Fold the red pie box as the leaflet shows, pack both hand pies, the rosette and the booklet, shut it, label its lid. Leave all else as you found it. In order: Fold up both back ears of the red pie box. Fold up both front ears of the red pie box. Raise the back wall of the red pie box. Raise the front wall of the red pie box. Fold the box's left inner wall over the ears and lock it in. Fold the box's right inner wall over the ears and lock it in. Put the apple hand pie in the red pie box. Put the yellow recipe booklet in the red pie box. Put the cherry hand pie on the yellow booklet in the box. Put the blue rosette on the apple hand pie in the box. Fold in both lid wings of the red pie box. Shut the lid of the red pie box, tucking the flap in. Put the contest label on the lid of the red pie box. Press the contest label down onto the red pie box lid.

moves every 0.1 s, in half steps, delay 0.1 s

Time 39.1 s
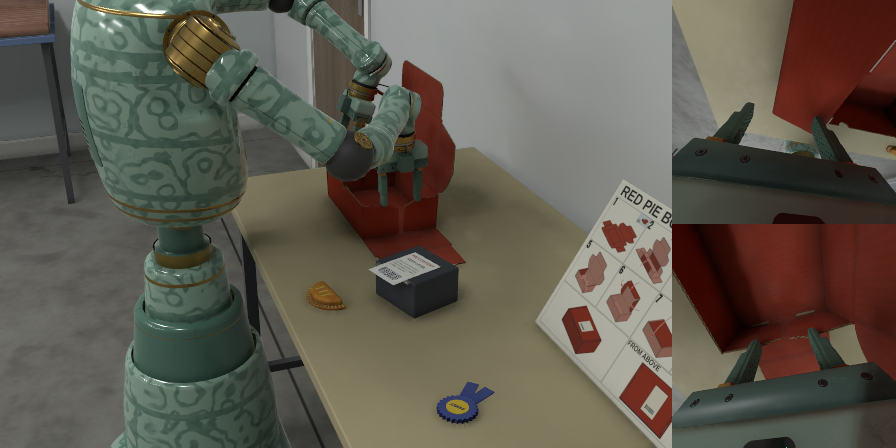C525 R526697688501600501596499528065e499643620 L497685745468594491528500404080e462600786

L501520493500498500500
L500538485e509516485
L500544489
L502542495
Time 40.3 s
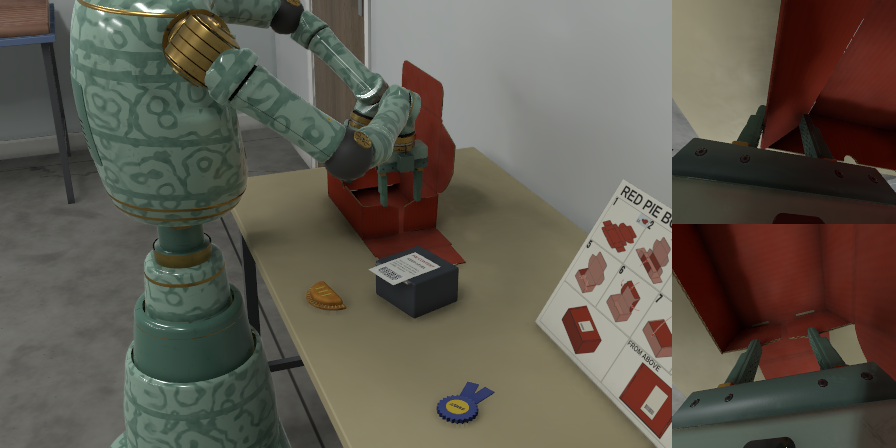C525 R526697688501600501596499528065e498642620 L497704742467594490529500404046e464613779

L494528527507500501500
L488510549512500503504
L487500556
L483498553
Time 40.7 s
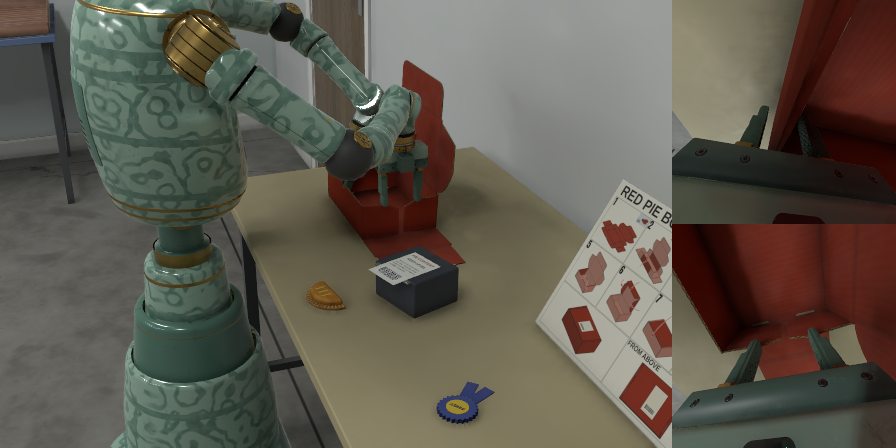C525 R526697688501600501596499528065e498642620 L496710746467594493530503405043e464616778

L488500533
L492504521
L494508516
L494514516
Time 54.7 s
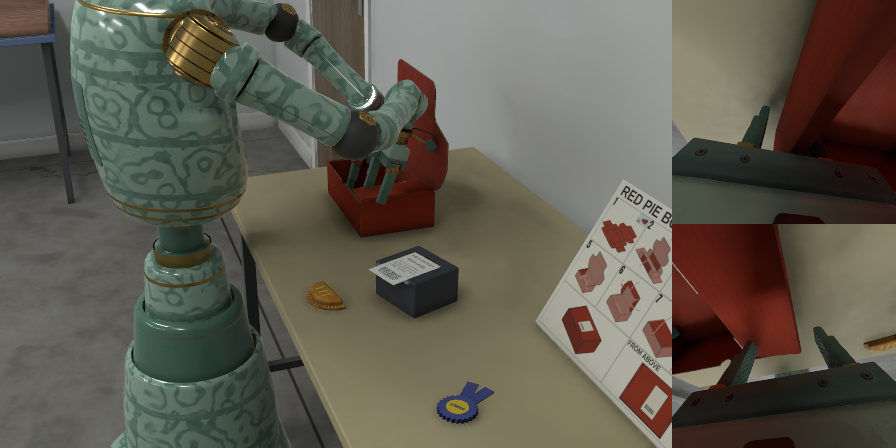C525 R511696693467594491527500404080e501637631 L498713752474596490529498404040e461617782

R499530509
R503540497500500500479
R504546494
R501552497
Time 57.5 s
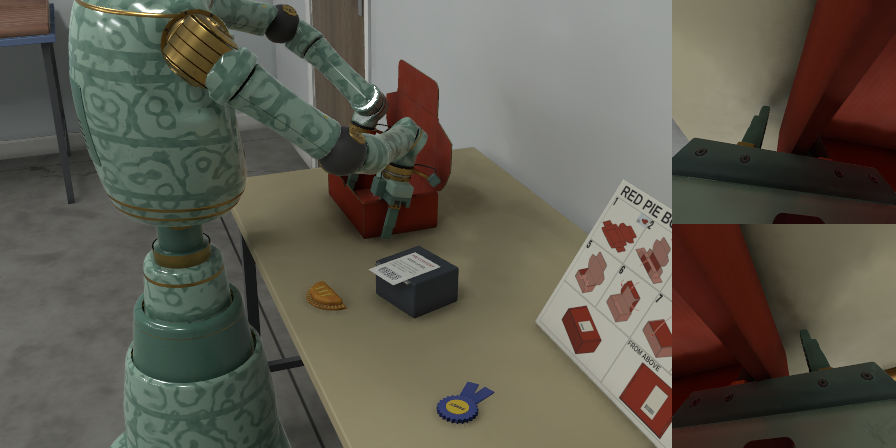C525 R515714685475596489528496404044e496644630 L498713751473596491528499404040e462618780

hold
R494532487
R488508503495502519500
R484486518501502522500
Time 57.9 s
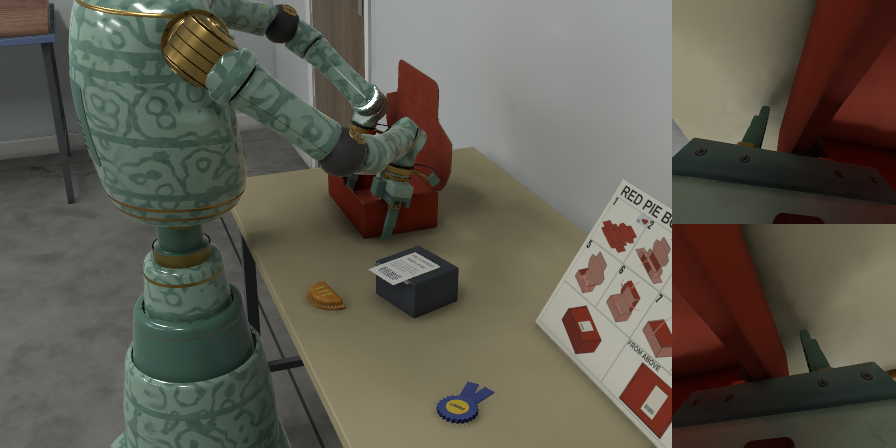C525 R515714685475596490528497404044e496644629 L498713751473596491528499404040e462618780

R486484519501502517500
hold
hold
hold
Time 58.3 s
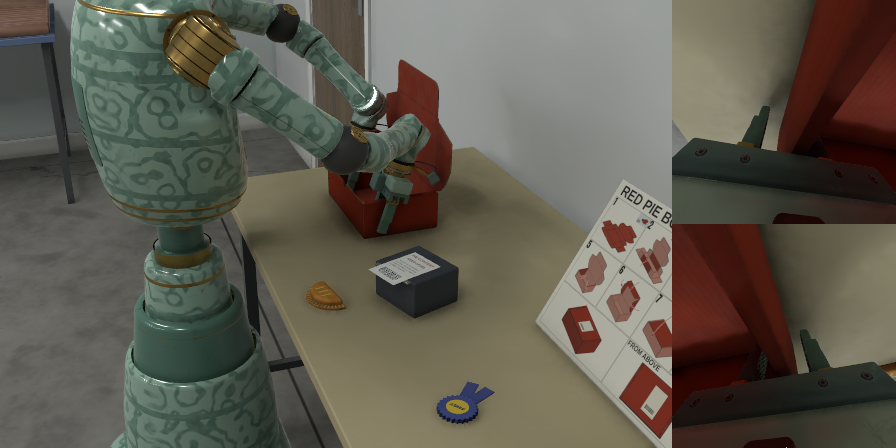C525 R513712688468594492527501404044e496644631 L498713751473596491528499404040e461617781

R507498495492498501500
R509494492487496499500
R511492489490498498500
R509492485
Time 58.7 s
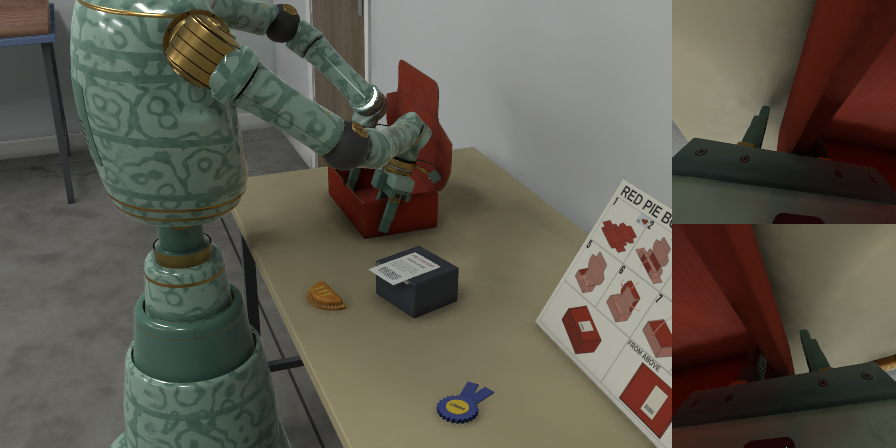C525 R514711686468594485529495404044e497643633 L498713751473596491528499404040e461617781

R507494482
R508496483
R507500486
R508502488
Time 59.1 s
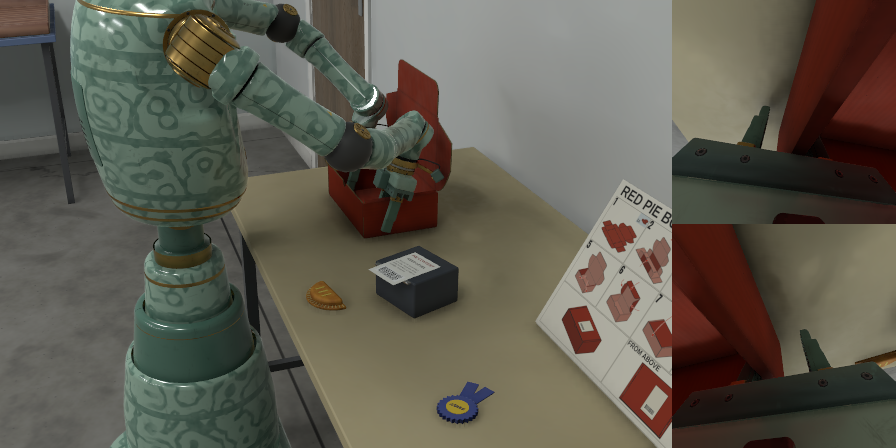C525 R515709683469594485529495404045e498642630 L498713751473596491527499404040e461617781

R506504489
R507508491
R507516491
R507522491
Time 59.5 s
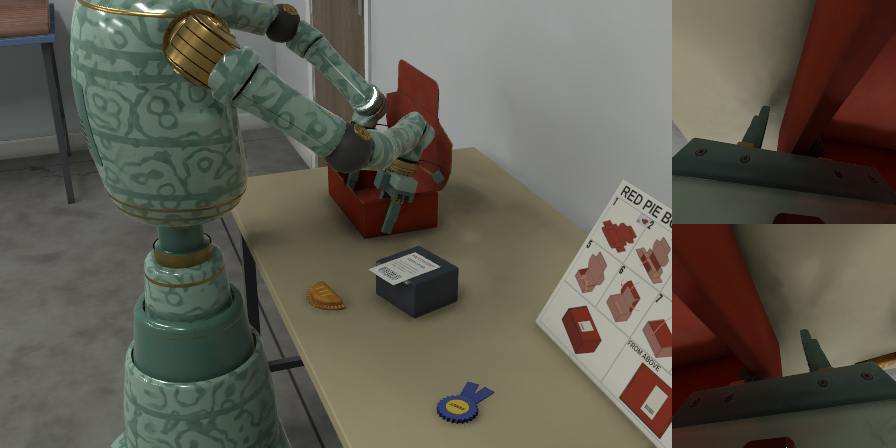C525 R515710683468594486529496404045e498642629 L498713751473596491527499404040e461617781

R506528489
R505532487
R505532487
R505534487
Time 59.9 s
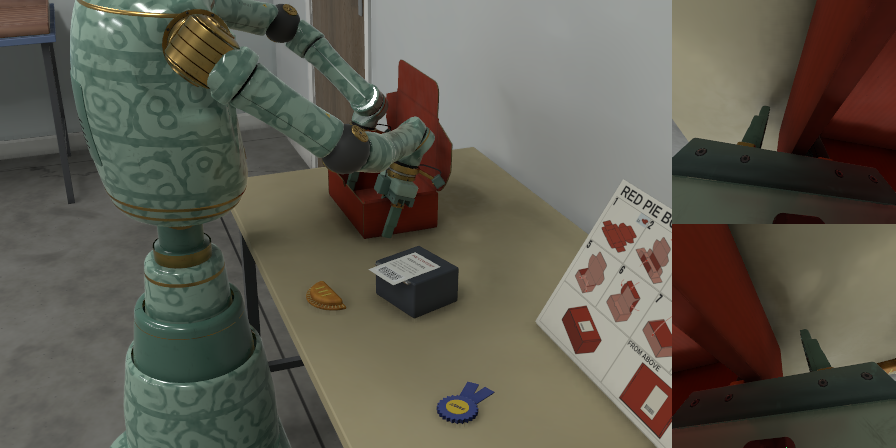C525 R515713683469594488529497404045e497643629 L498713751473596492527499404040e461617781

R503536486
R503538486
R501538487
R499538487
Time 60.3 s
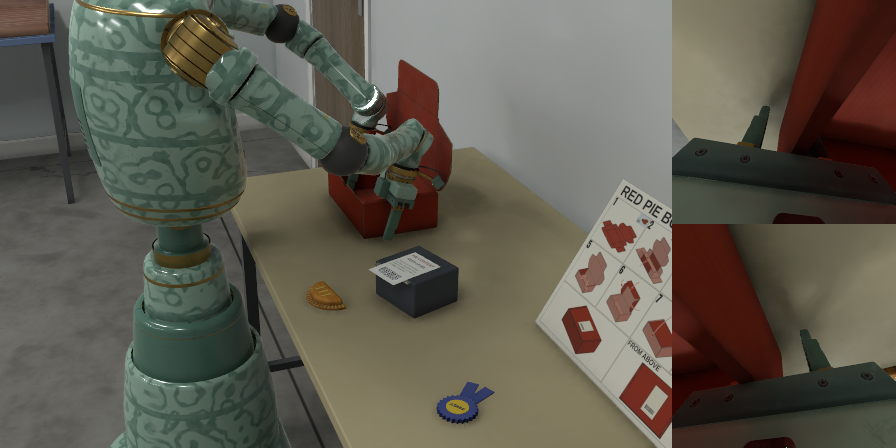C525 R516714683472595490528498404045e497644629 L498713751473596492527499404040e462618780

R497538488
R496536491
R493534494
R491530499
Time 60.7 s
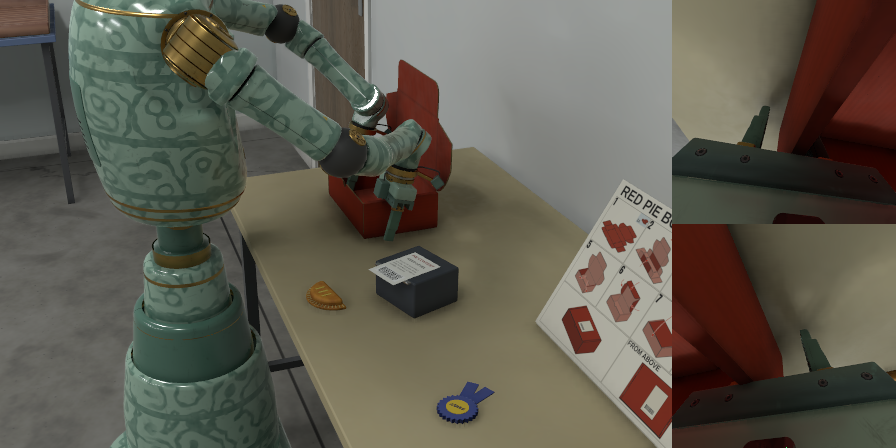C525 R516715683474596491528498404045e496644628 L498713751472596491527499404040e462618780

R487506510491498515500
R483484522496498517500
R484482524497496514500
hold
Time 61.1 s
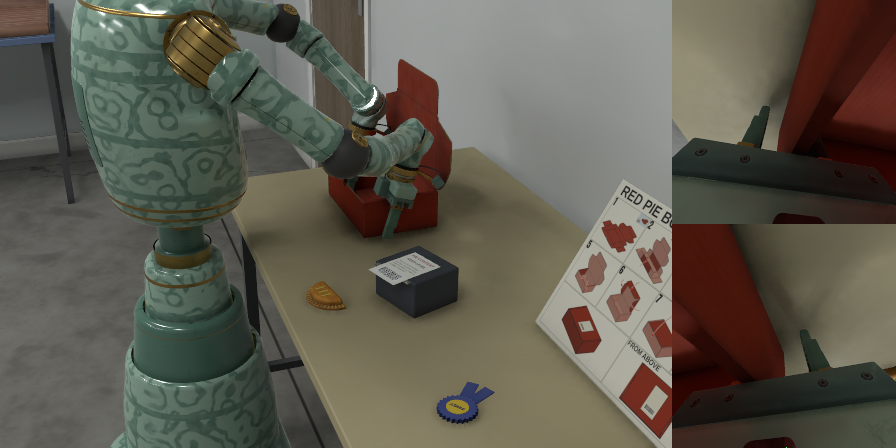C525 R515712684470595493526501404044e497644628 L498713751473596491528499404040e461617781

hold
hold
R498506505
R501510497494492502514
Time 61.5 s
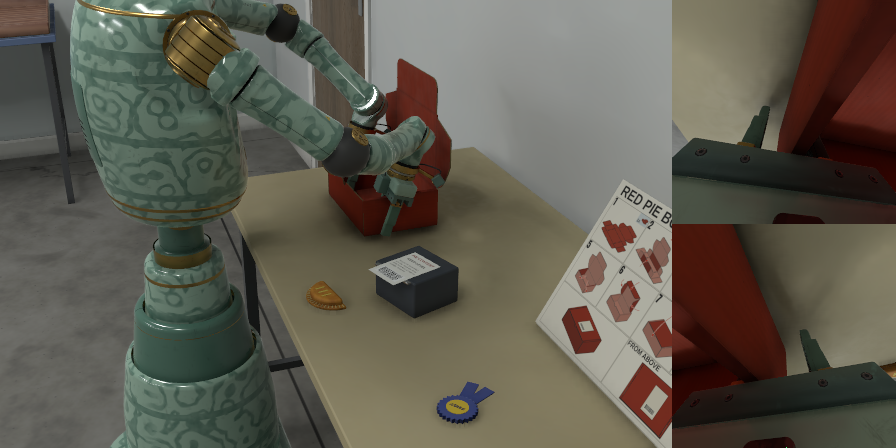C525 R515712685468594493526502403044e497644628 L498713751473596491528499404040e461617781

R502506495
R503494497496494502500
R503468501
R501450502e511488489
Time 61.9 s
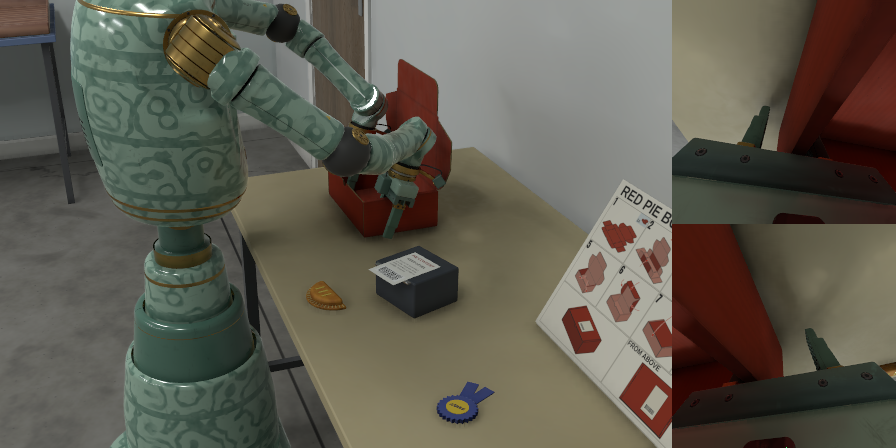C525 R515711683467594491528501404058e497644628 L498713751473596491528499404040e461617781

R501464502
R503488501
hold
hold
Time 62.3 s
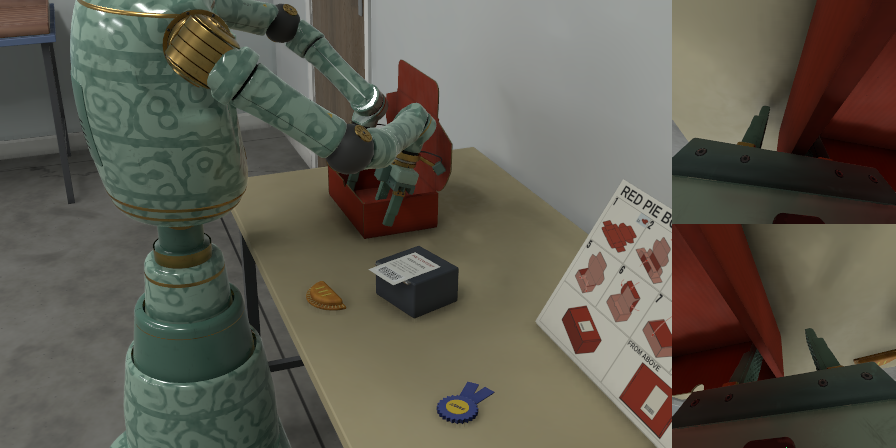C525 R515705683468594490529500404058e499642626 L498713751473596491528499404040e461617781

hold
hold
R502504504
hold
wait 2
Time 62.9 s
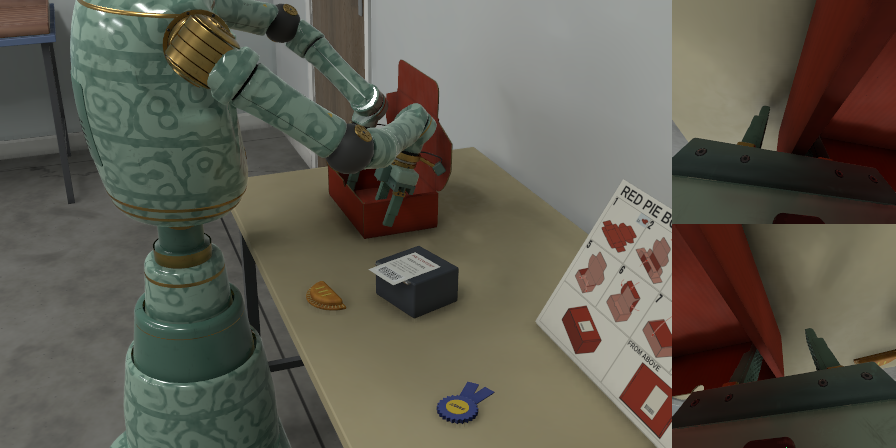C525 R515705684467594490529500404058e499642627 L498713751473596491528499404040e461617781

R503454501 L486474504
R501408497 L486428504
R499398477 L494394501
R493416449 L491386495
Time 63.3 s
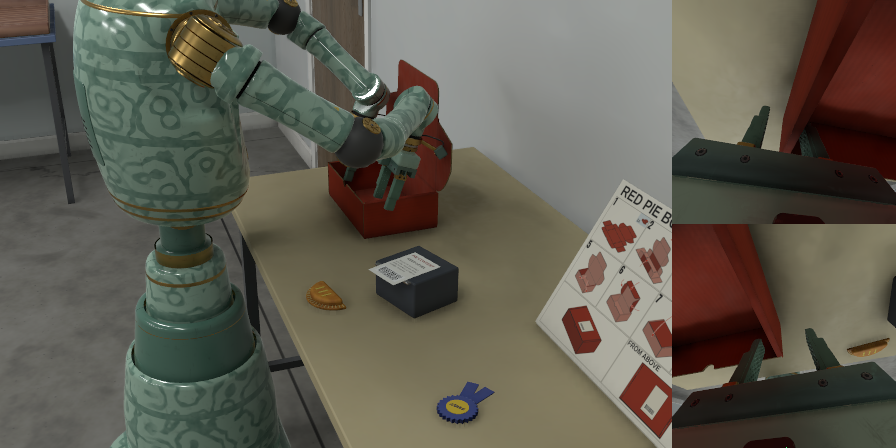C525 R516693683468594490529500404058e502638624 L497703752469595491527500404040e461613784

R493448418 L477392488
R494480396 L458404483e480428530
R492494386 L439416480
R490496385e472494394 L429432481
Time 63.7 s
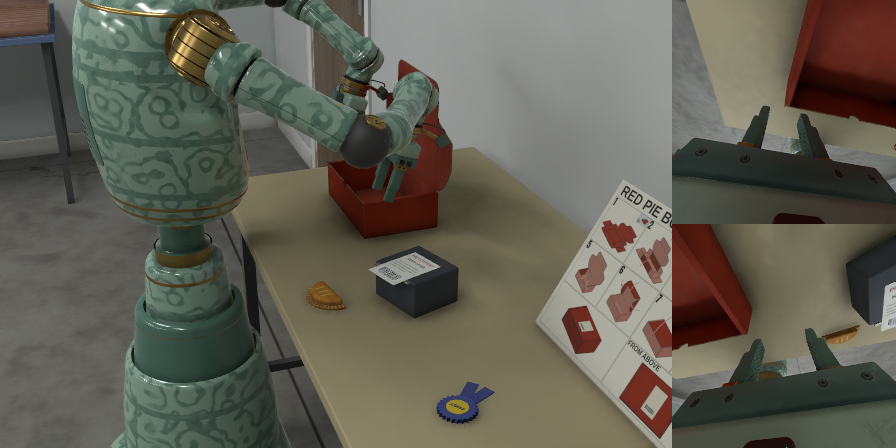C525 R514684665467594490529500404058e505631606 L491681749468594491527500404040e458597790

R490496385e466492399 L441470484
R492496384e460484402 L460506489
R494498385e456478408 L480514493
R493500383e451476412
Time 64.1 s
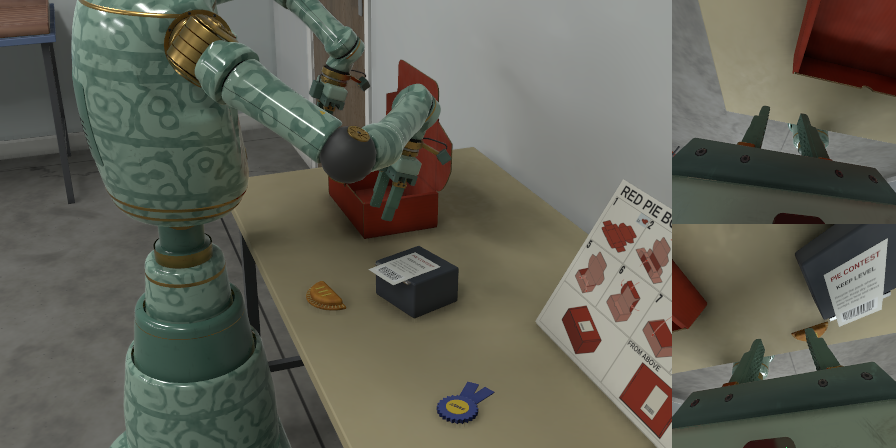C525 R512683640467594491529501404058e497629584 L480677746467594491527500404040e452591795

R492502384
R492504386
R493504388
R491504388497500499500
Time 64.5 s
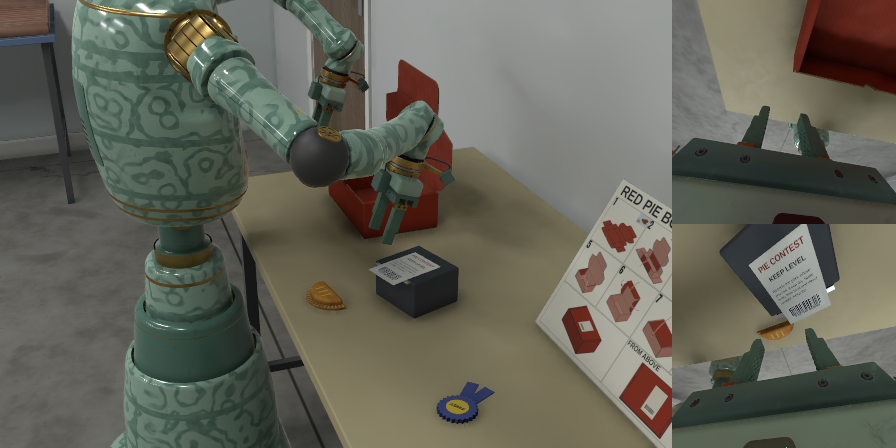C525 R511683616467594491529501404058e486622566 L480677746467594491527500404040e452592796

R491506387
R493510392
R495528417
R497542447
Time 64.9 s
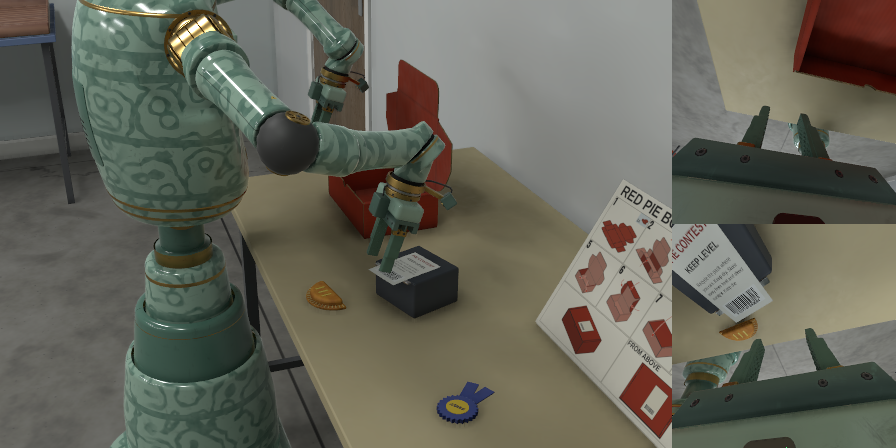C525 R509685592467594491528500404058e475612554 L480677746467594491527500404040e452592796

R500532474
hold
hold
hold
